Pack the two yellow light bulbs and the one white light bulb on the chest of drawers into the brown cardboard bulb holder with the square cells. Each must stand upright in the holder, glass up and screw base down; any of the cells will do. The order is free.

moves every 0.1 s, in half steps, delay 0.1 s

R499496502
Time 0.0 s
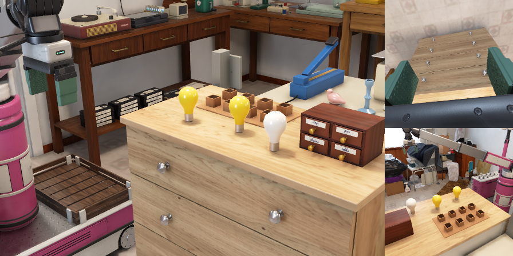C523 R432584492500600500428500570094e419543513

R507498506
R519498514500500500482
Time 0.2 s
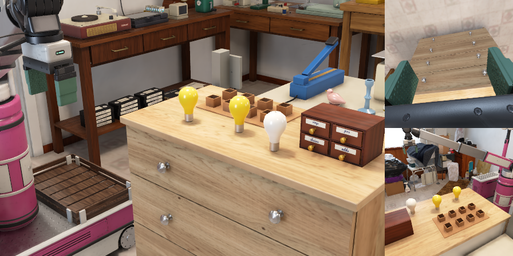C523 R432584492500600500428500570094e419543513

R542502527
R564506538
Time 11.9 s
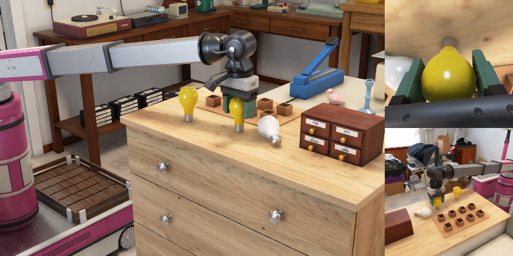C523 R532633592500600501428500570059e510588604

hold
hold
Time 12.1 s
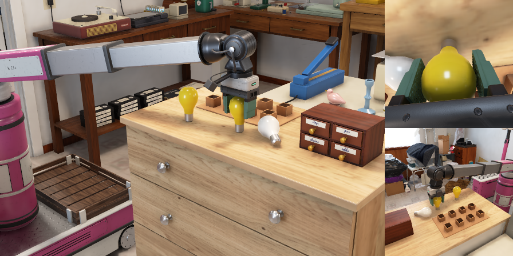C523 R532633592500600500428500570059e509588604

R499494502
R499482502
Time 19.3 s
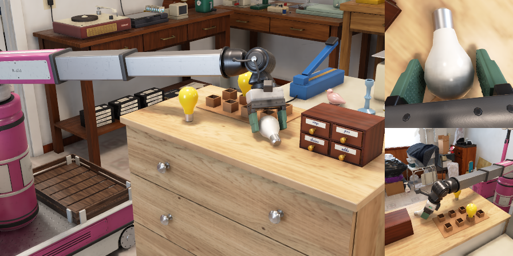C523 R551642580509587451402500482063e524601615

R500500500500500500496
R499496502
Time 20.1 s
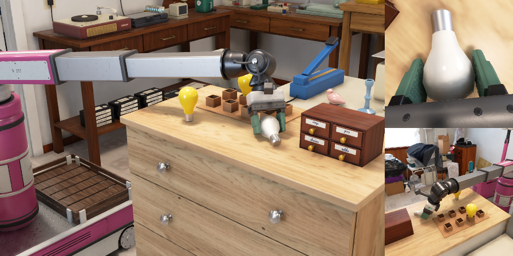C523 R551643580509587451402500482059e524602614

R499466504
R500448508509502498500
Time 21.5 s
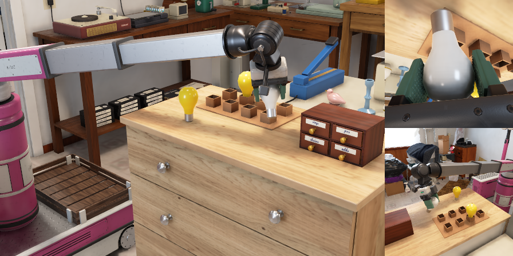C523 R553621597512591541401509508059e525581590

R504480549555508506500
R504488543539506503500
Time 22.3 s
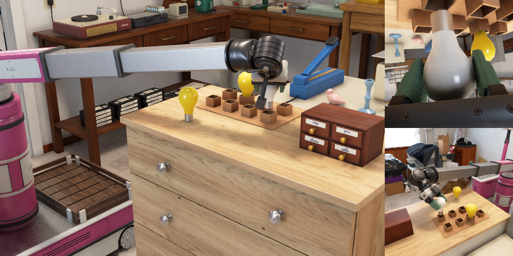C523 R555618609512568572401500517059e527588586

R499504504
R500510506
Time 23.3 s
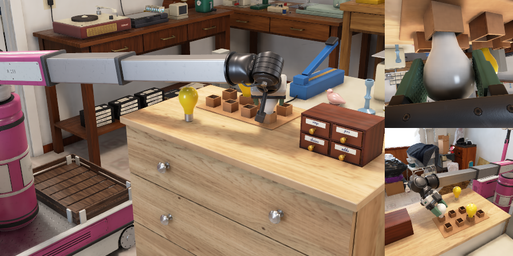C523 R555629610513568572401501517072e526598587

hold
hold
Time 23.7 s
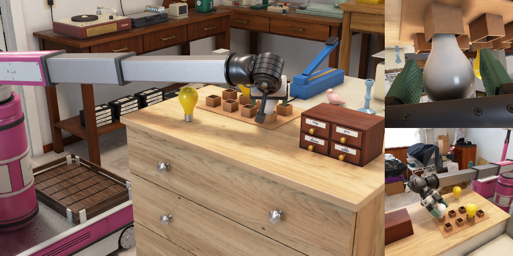C523 R555629610513568572401501517076e526598587

R498494501
R499482498
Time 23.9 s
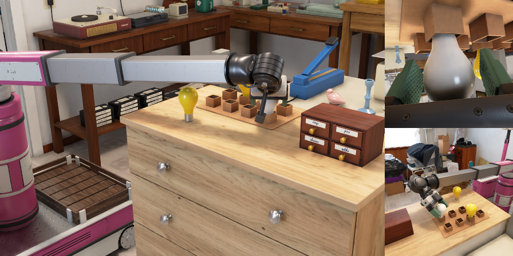C523 R554629610513568572401501517076e526598587

R496468493
R487444488496500501500
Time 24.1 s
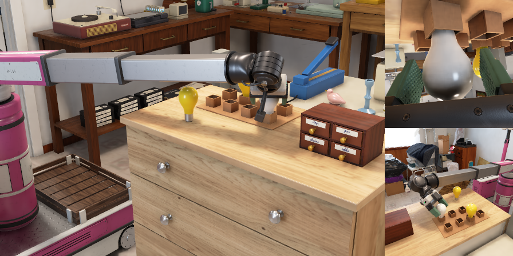C523 R554627609513568572401501517076e526597587

R475428484491500502500
R448430491480500503500
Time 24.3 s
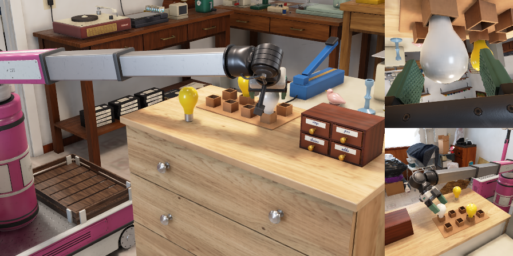C523 R553621607512569571401501517076e525592586

R423450498469500506500
R412466508465500506500
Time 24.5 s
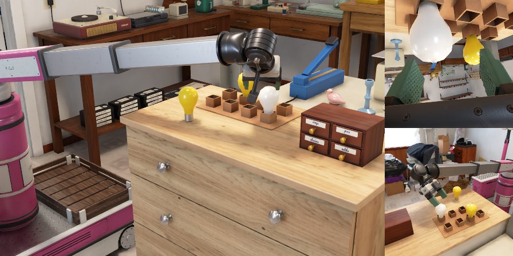C523 R547615606511575565401501516076e521584586

R418482509465500506500
R422490510463500506500
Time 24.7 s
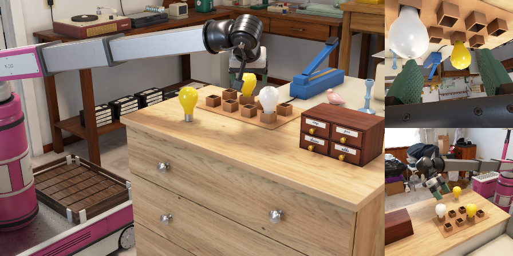C523 R537612607510583555401501517076e513577592

R424496511462500508500
R425498513462500508500
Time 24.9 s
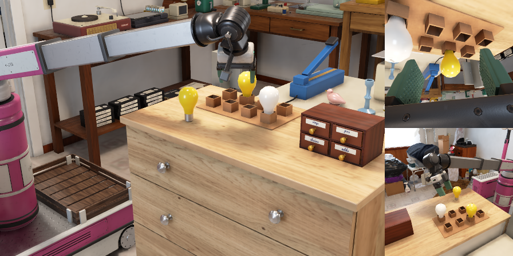C523 R529612608508590543401501516076e506573598

R425502515463500506500
R420506516463500506500
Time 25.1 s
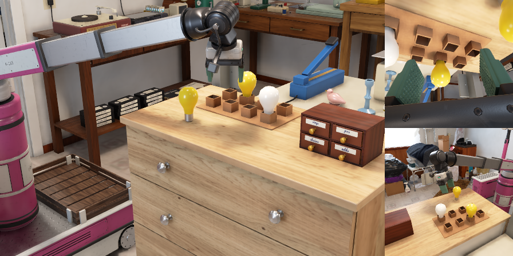C523 R521612609505595530401500517076e499571605

R416508517463500506500
R411512520467500507500
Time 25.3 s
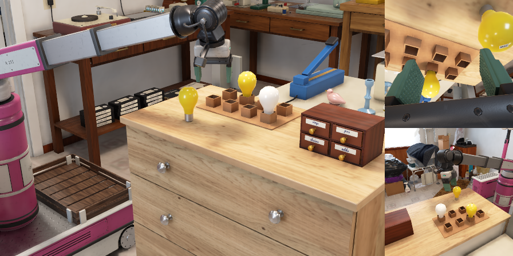C523 R513613610503599517401501516076e491570612

R413516520471500506500
R435518516482500503500
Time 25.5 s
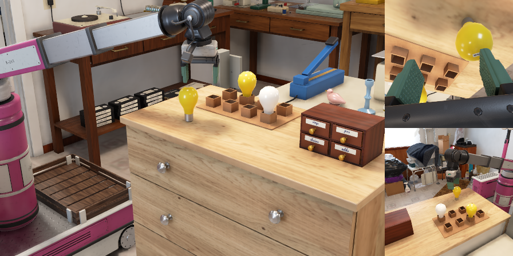C523 R503615612501600505401500516076e483571620

R461516512
R484508506
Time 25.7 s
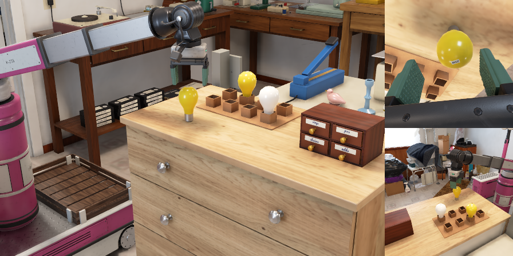C523 R496617614500600500401500516076e475574626

hold
hold
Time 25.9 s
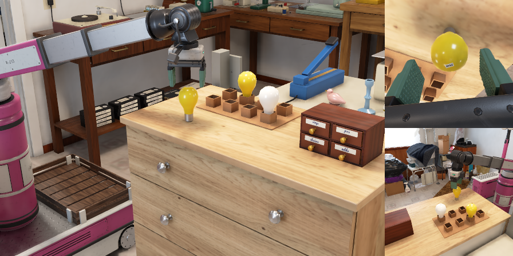C523 R496618614500600500401500516076e474575626

R502510509500500500496
R500526513
R501548511
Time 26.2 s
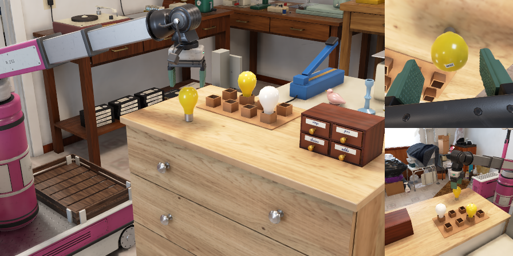C523 R496619614500600500401500516076e474576626

R500562506499500502496
R499556504
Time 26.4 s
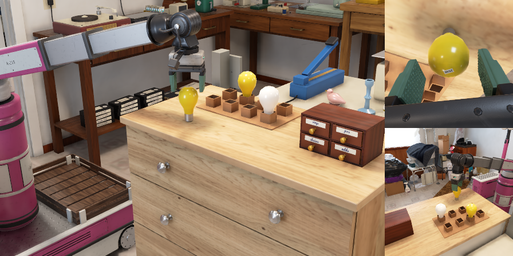C523 R496624615500600500401500516072e474580627

R499536502500500500496
R499516502
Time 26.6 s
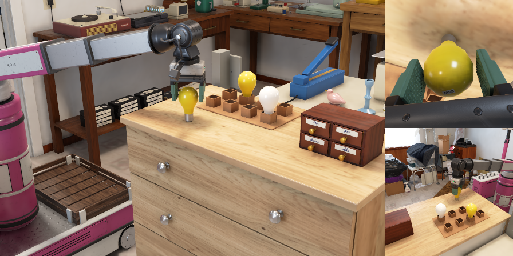C523 R496630615499600500401499516068e474586628

R499502502500500500496
hold
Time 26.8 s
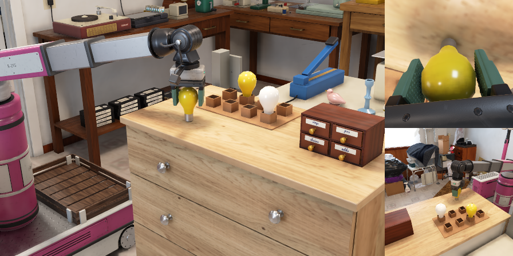C523 R496633615500600500401500516064e474589627

R499496502500500500496
hold
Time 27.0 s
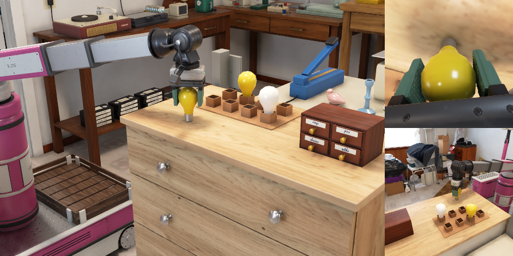C523 R496633615500600500401500516060e474588627

hold
hold
R499496502500500500496
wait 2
R499486504
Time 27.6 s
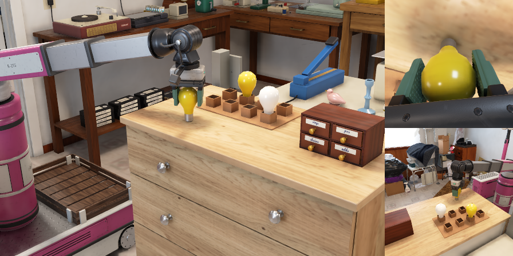C523 R496633615500600500401499516058e474588627

R501472504
R507454512
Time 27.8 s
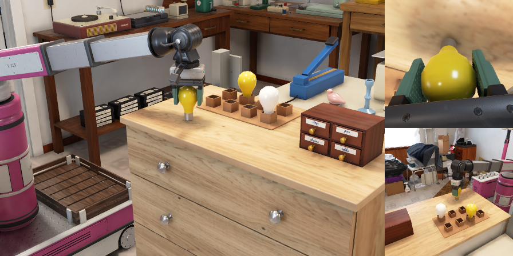C523 R496631616500600500401500516058e474588627

R514444523
R530448546
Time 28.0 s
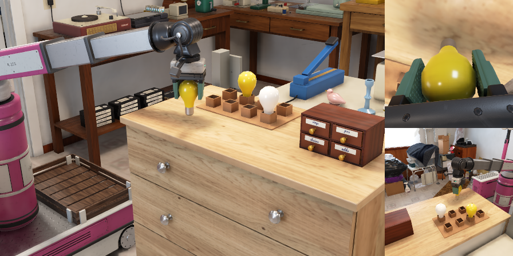C523 R497626617500600500401500516058e475584628

R545460567
R552476580
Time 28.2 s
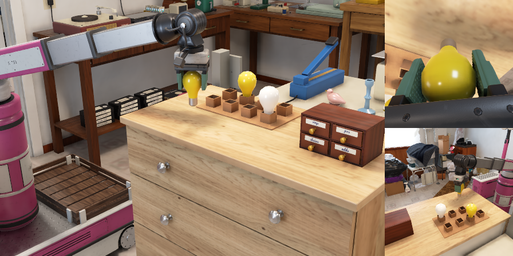C523 R502621624499600500401499516058e480577635

R552484584
R552492580
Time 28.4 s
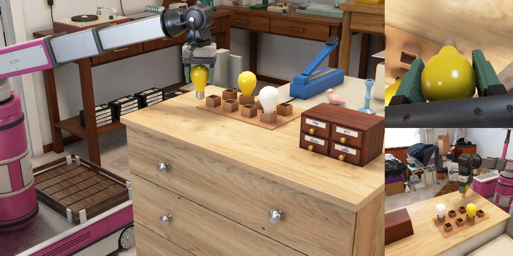C523 R506620631499600500401499516058e483577639

R546498570
R533504551
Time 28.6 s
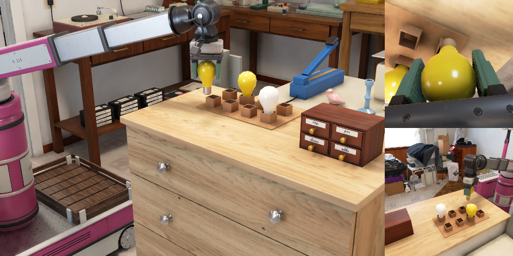C523 R512619639499600500401499516058e488576647

R518508530
R507506512
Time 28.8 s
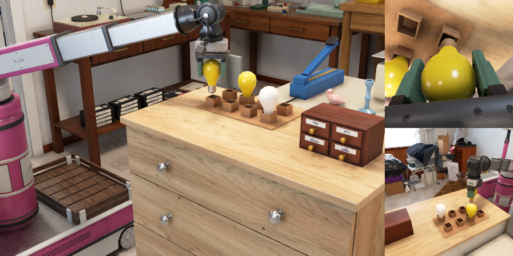C523 R515620644499600500401499516058e492577652

R501500504
hold
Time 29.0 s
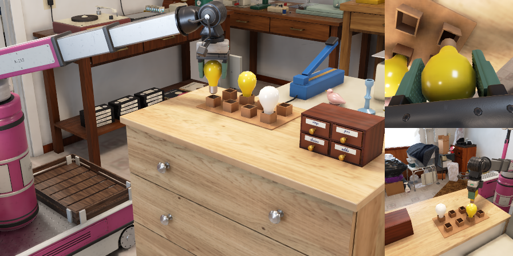C523 R515621644499600500401499516058e492578653

R499496502
R499498502
R499504502
R499510502
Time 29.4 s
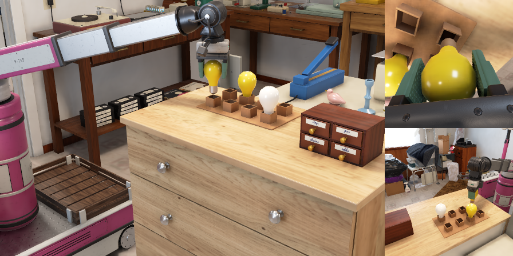C523 R515621644500600500401499516058e492578653

R499520502
R499528502
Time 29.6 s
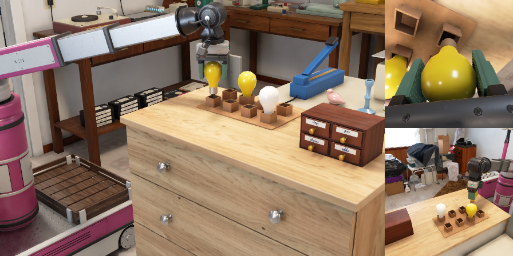C523 R515623644500600500401500516058e492580653

R498530501
R498528501
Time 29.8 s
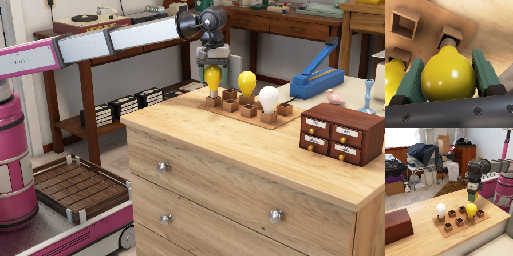C523 R515627644499600500401499516058e492583653

R499522502
R501514502500500500518
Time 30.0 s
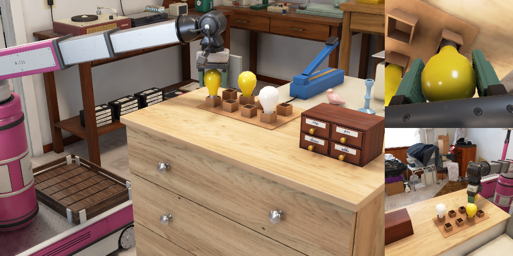C523 R515629644499600500401499516058e492585653

R499506502
hold
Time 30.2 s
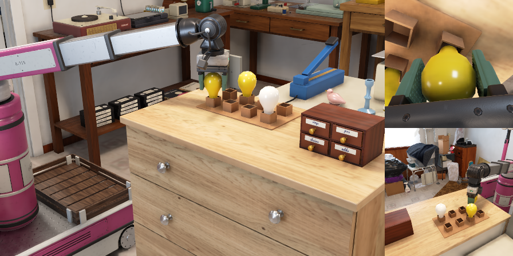C523 R515631644499600500401499516076e492587653

hold
hold
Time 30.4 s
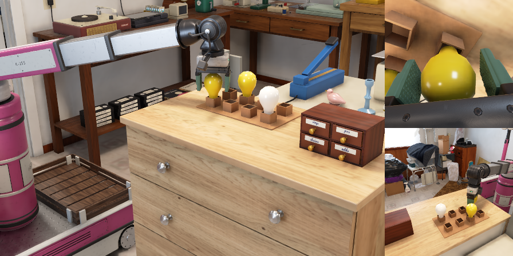C523 R515632644499600500401499516076e492587653

hold
R499480502
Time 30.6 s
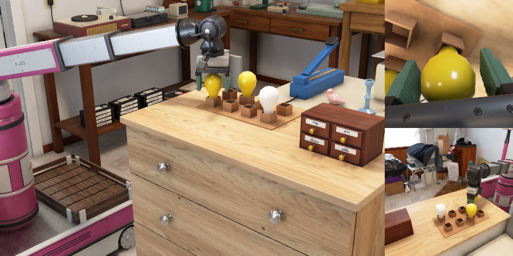C523 R515632644499600500401499516076e492587653

R499462502
R499432502
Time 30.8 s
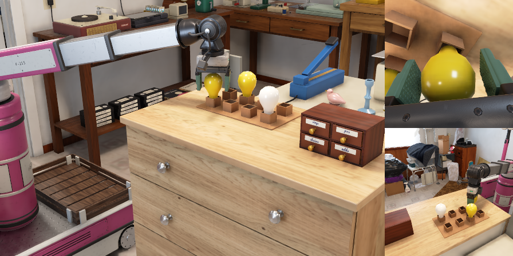C523 R515629644499600500401499516076e492584653

R499408504
R499394504
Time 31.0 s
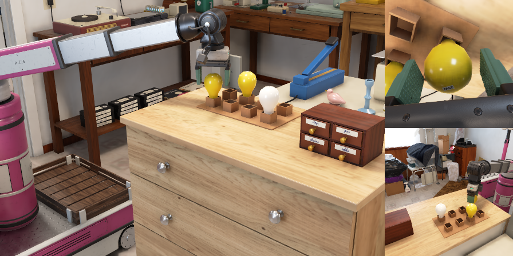C523 R515624644499600500401499516076e492581653

R499398502
R499422502
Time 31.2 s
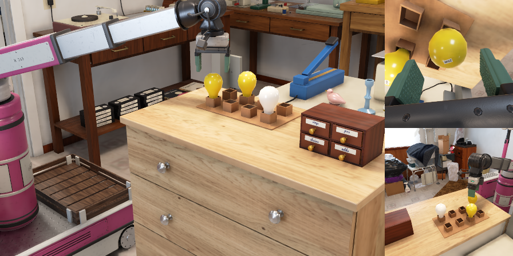C523 R515613645500600500401499516076e492571653

R498448501
R499476502
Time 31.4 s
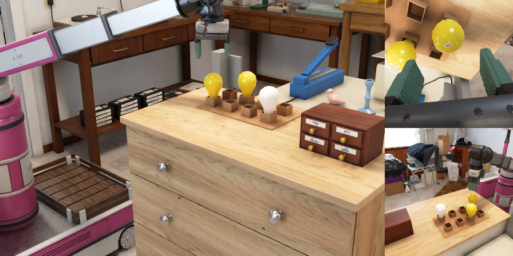C523 R515604644500600500401500516076e493563653

hold
R499496504
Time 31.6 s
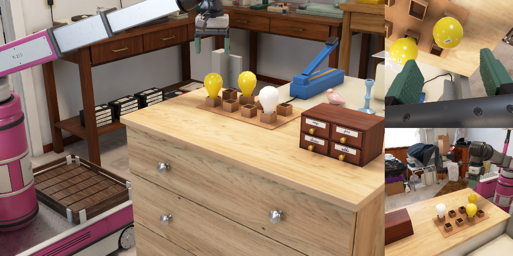C523 R515602644500600500401499516076e493560653

hold
hold
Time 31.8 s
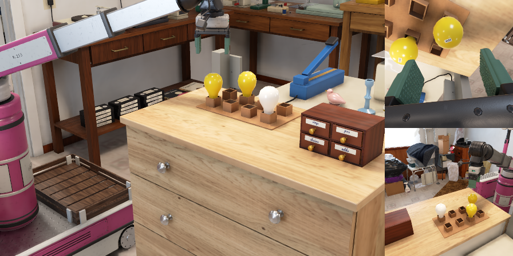C523 R515602644499600500401499516076e493560653

hold
hold
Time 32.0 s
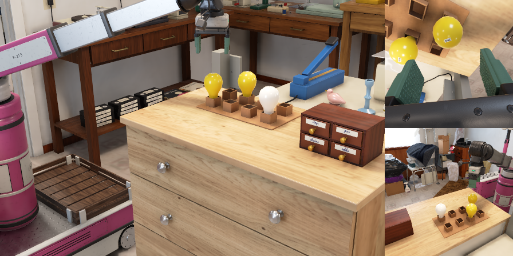C523 R515601645499600500401499516076e493560653

hold
hold
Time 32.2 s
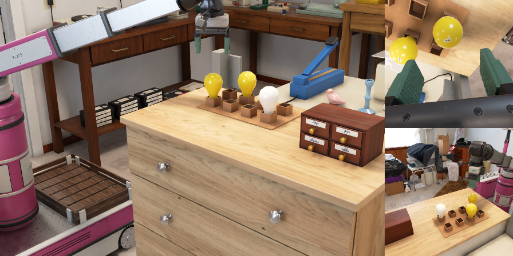C523 R515601645499600500401499516076e493560653

hold
hold
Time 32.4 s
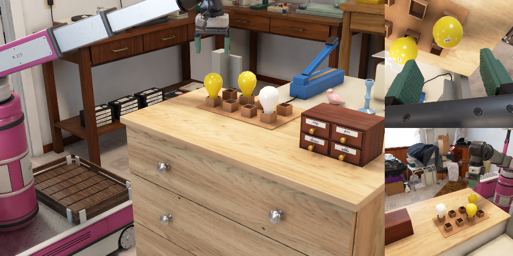C523 R515601645499600500401499516076e493560653

hold
hold
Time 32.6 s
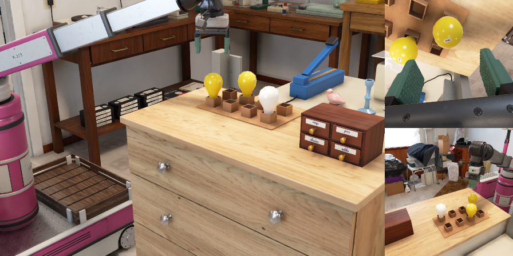C523 R515601645499600500401499516076e493560653

done
